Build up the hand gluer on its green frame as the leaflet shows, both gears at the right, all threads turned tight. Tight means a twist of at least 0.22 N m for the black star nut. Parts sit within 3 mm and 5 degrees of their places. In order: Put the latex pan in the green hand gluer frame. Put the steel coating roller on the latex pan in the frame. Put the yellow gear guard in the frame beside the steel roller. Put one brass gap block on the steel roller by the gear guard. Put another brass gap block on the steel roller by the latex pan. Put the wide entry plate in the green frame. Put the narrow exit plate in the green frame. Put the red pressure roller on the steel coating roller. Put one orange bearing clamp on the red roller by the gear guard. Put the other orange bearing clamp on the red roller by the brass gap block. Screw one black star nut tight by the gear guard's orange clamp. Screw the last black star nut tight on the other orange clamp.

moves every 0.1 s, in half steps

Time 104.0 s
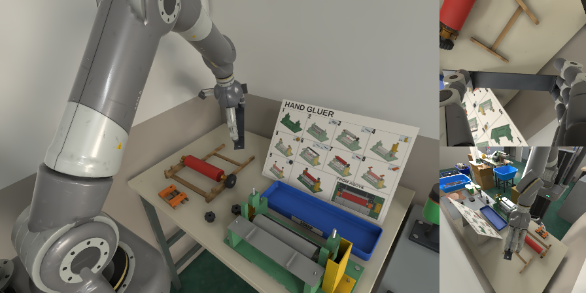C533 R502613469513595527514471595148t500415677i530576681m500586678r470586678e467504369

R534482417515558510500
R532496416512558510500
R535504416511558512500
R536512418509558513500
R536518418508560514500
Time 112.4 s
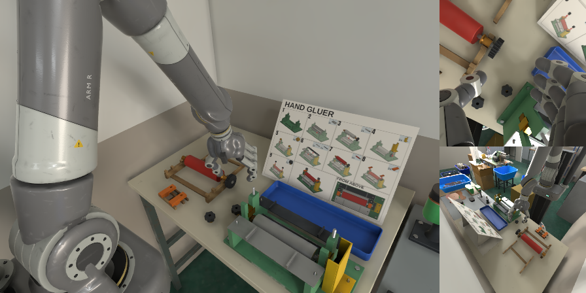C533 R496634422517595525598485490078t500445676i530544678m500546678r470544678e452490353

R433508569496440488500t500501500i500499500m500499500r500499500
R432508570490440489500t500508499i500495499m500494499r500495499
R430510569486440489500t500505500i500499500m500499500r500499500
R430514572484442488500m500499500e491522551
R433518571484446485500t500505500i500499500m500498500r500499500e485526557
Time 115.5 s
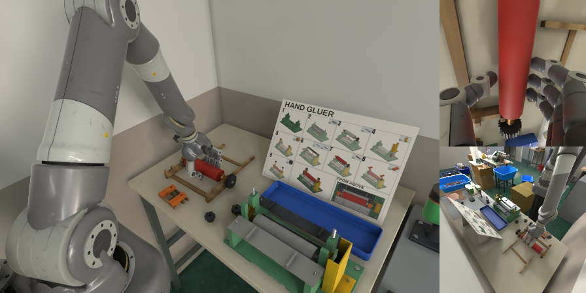C533 R469656455518596521563473573051t500461676i530536678m500536678r470535678e445509385

Rt500505500i500500501m500495500r500495500
Rt500505500i500501500m500499500r500501500
Rt500505498i500497499m500497499r500498499
Rt500515496i500491498m500492498r500492498
Rt500524492i500486497m500485496r500485497
Rt500526491i500485496m500484496r500485496
R500498500t500526491m500484496r500485496
R500488500
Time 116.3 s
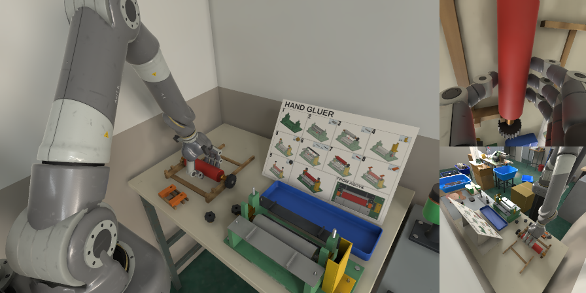C533 R469656455518596521563473573043t500466675i530533678m500533678r470533678e445509385

R500476500i500486497
R502456501
R502438497502500501500
R511416486503500502500
R522404473504500505500
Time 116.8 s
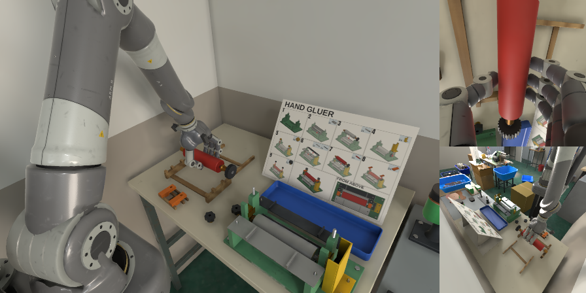C533 R470641454517596522563472572043t500466675i530533678m500533678r470532677e447502376

R537408457506500506500
R550422444507500504500
R559436431505502503500
R563448424503502502500
R565460420503500499500
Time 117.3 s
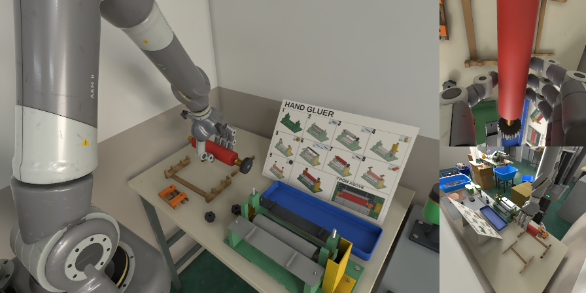C533 R485624436515595527565470570043t500466675i530533678m500533678r470532677e451490353

R566468419501500498500
R564472415498502496500
R563476412496504495500
R561478411495504497500
R560480410492502497500
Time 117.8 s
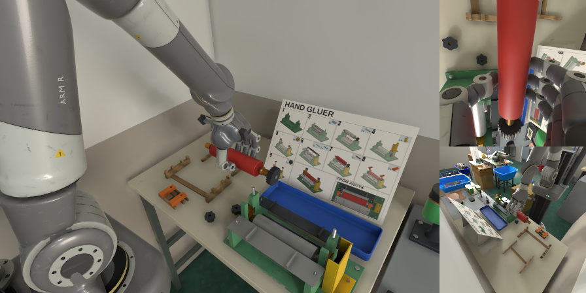C533 R503618413518595525565469570043t500466675i530533678m500533678r470532677e448485337

R557480411492502497500
R554480408491502499500
R552480407490502501500
R551484405491502504500
R550488404492502505500
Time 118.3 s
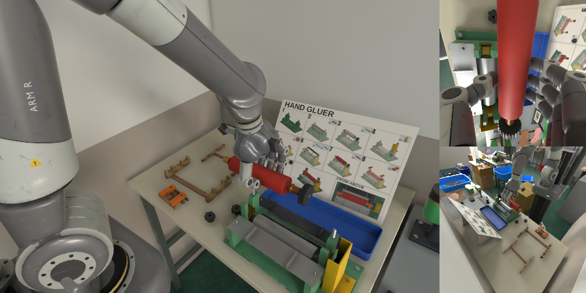C533 R517614387518597517566475571043t500466675i530533678m500533678r470532677e445483329

R550494404492502505500
R547504404493502507500
R543518411495502508500
R530534434
R517544459498500503500
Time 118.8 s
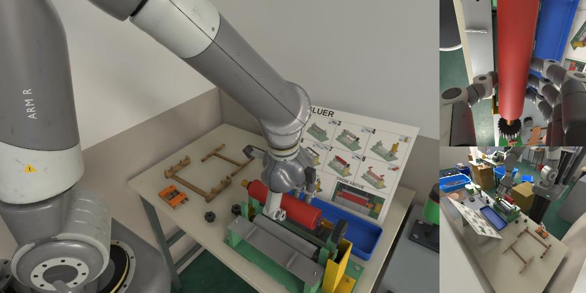C533 R528620365512598513568482571043t500466675i530533678m500533678r470532677e451484327

R505538482
R500524496
hold
R497498501
hold
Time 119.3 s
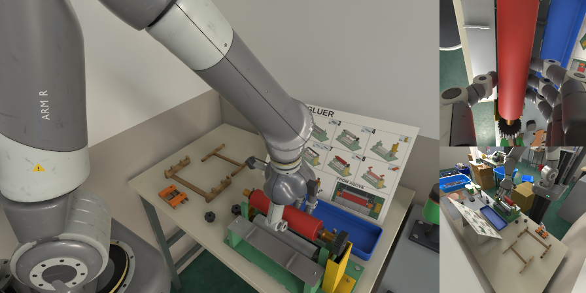C533 R528625363512599512568483572043t500466675i530533678m500533678r470532677e457486328

hold
R501502498502500501500
R501510498
R501518498
R498524499501500503500
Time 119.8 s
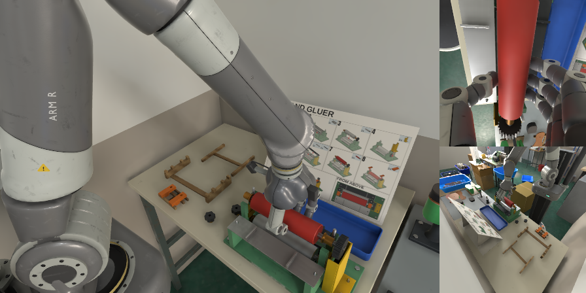C533 R528629363511599513568483572043t500466675i530533678m500533678r470532677e459487329

R498524499e527508498
R500520500e523508498
R498516499
R497514501
R498510499
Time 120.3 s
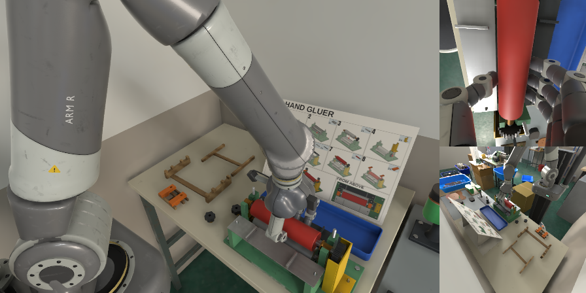C533 R528635363510599513568484572043t500466675i530533678m500533678r470532677e465489330

R498508499
hold
hold
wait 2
R500500500t500520494i500489497m500488497r500489498
Rt500507498i500496499m500496499r500496499
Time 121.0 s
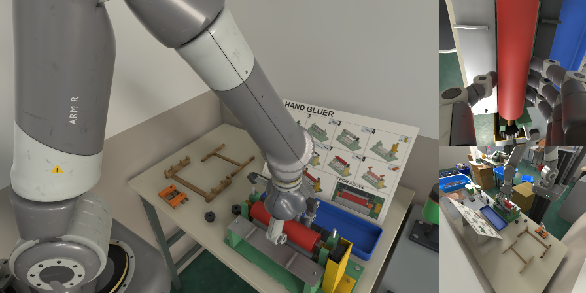C533 R528637363510599513568483572043t500466675i530533678m500533678r470533677e467489330

Rt500499500i500501500m500501500r500501500
Rt500498500i500502500m500502500r500502500
Rt500497500i500504500m500503500r500503500
Rt500497500i500504500m500504500r500504500
Rt500494500i500505500m500506500r500506500
